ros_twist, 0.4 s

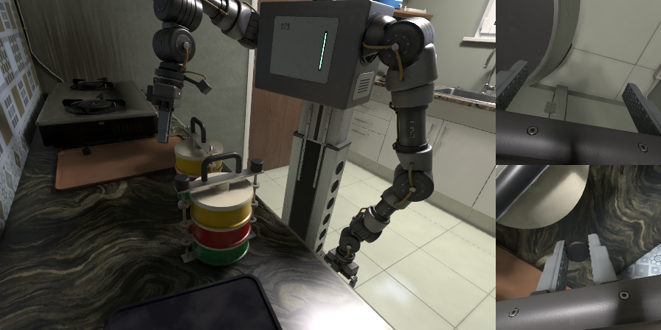R 557 -72 1043, 27 9 -96, 62 75 24, 24. L 72 274 423, 9 0 -100, 21 98 2, 110. Base. Camera 844 479 1287, -65 -60 -47, -70 71 6

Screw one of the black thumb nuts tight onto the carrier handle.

right_twist: {linear: {x: -0.100, y: 0.190, z: 0.041}, angular: {x: -0.22, y: 0.43, z: 0.39}}
right_gripper: {position: 0.000}
left_twist: {linear: {x: 0.000, y: 0.000, z: 0.000}, angular: {x: 0.00, y: 0.00, z: 0.00}}
left_gripper: {position: 0.110}
cmd_vel: {linear: {x: 0.000, y: 0.000}, angular: {z: 0.000}}
